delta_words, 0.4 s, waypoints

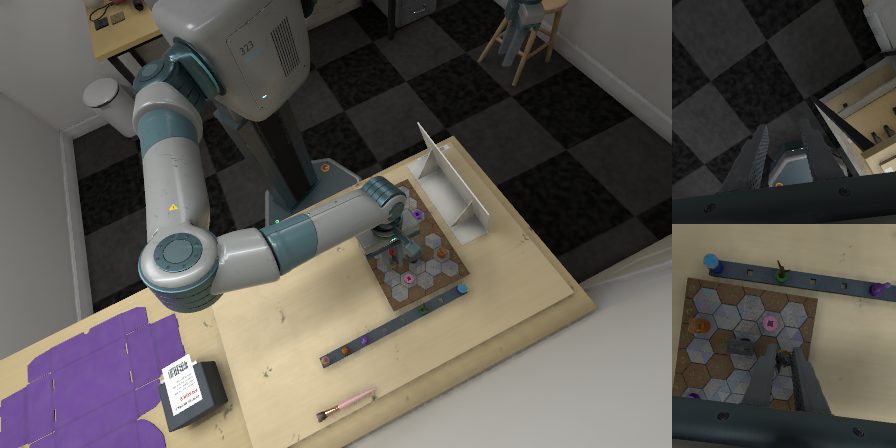R 38 761 205, 10 98 -20, -91 0 -42, 20. L 417 724 825, 0 100 -1, 1 -1 -100, 42. Base. Camera 1700, -13 91 38, 99 14 0

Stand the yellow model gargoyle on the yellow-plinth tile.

R left 18 down 14 away 103 cw 1 close 20 L right 0 B500500500
